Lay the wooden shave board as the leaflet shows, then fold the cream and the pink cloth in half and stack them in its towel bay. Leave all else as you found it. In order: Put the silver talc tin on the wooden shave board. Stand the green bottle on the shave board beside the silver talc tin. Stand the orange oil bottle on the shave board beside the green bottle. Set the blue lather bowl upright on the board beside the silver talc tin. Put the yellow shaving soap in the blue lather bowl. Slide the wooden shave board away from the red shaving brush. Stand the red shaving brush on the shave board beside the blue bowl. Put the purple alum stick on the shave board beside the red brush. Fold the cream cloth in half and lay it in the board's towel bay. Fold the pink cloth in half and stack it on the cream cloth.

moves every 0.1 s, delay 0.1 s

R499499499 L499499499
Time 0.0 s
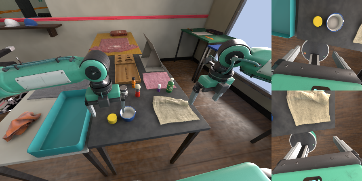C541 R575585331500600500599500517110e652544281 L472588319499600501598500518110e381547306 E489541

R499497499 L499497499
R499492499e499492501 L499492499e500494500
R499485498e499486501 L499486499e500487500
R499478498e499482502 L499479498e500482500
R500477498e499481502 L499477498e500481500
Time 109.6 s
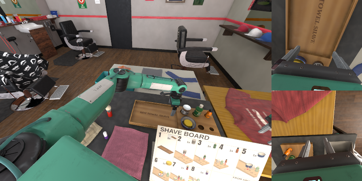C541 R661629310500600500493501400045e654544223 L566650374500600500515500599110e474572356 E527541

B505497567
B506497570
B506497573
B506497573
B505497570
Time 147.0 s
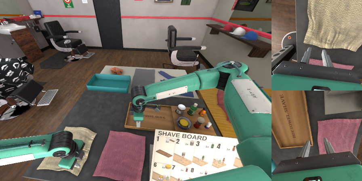C541 R503635335500600500494500400045e594556338 L427658295500600500517500599036e346572263 E491541

R494495497 L496493501500500499509
R485493494 L489487505
R471495490501501501500 L476485511500500498500
R460500487501502502500 L465487516500501497500
R453505486500502503500e456505509 L458490519500501496500
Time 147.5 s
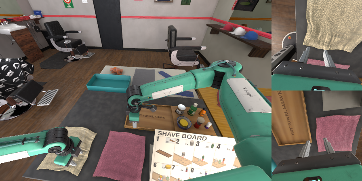C541 R493633332498600500493500400045e582556341 L419653299503600499517500599045e341567252 E491541

R452507485500502503500 L456492521500500496500
R452509485501502503500 L456494522500500497500
R452510486501502503500 L457496521499501497500
R453511486501502503500 L457499521499501497500
R454512485501502503500 L456501521500500497500
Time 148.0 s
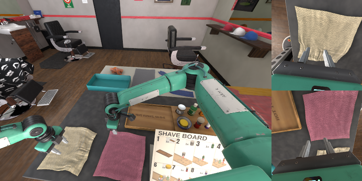C541 R466638324494600501488500401045e556562344 L395650311510599498518500598045e339564240 E491541

R453513485501502504500 L458504520500500497500e500497501
R453514486501502504500 L462507518500501498500
R455515486500502503500 L473509513500501499500
R455516486500502503500 L485510507500500499500
R457518487501502503500 L494506502
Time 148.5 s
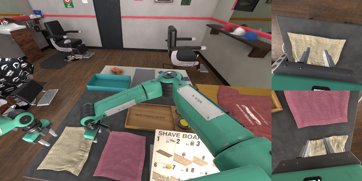C541 R440646316489599501484500401045e532571339 L376654320516599497519500598045e339564241 E491541

R461519488501502503500e463514484
R473517491501501503500
R485514495501501502500
R495508498
hold
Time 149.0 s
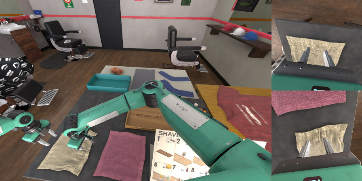C541 R424655312486599503481500402045e520576333 L375656321516599497519500598045e339564241 E491541

hold
hold
R501504498 L502504499
R501511496500501501500 L502509498500501500500
R502518494500502501500 L502515497500502500500
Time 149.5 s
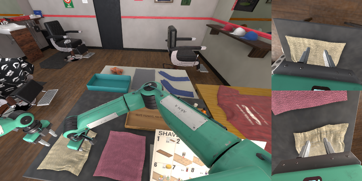C541 R423658311485599503481500402045e520578333 L375658321516599497520500598045e339564242 E491541

R502522494500503501500 L503519496500503500500
R502520495 L502518497
R502517497 L502516498
R501514498 L502513499
R501511499 L501511498
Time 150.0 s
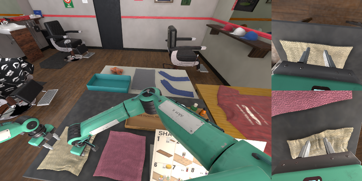C541 R424669309484599503478500402045e519584331 L376668320516599496522500597045e340568245 E491541

R501506499
L501501499
hold
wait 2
R501500500 L501500499
R501501500 L502501499
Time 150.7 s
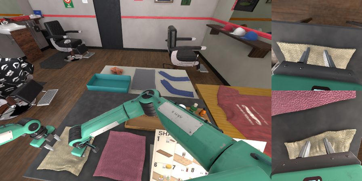C541 R424671309484599503478500402045e519585330 L376670320516599496522500598045e340568245 E491541

R501502499 L502501499
R501502499 L502502499
R501502499
R500502499500500500493 L502501499500500500493
hold
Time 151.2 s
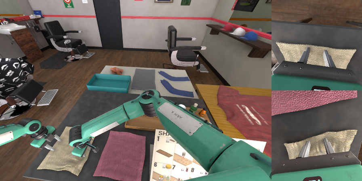C541 R423672309484599503478500402044e518586330 L376670320515599497522500598045e340569246 E491541

R501502500501500500493
L501502499500500500493
R501501501500500500493
L501501499500500500493
R501502501501500500493
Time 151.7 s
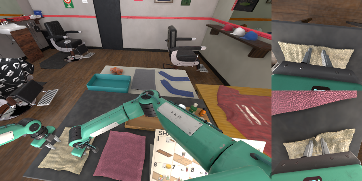C541 R423672309484599503478499402025e518586330 L376670320515599497522500598026e340569246 E491541

L501502499500501500493
R501502500500500500493
L501501499500500500493
R502501500500501500495
L501502499500500500495
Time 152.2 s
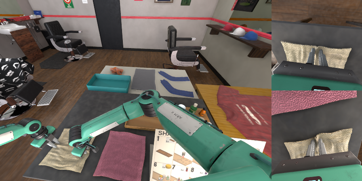C541 R423672309484599503478499402007e518586330 L376670320515599497522499597013e340569246 E491541

R501502501501500500497
L501502499500500500497
hold
L501501499499500500497
R501502500500500500497
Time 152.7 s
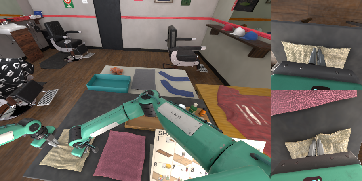C541 R423672309484599503478500402004e518586330 L376670320515599497522499598004e340569246 E491541

L501502499500500500500
hold
hold
R502495500 L501496499
R502488500 L501488499
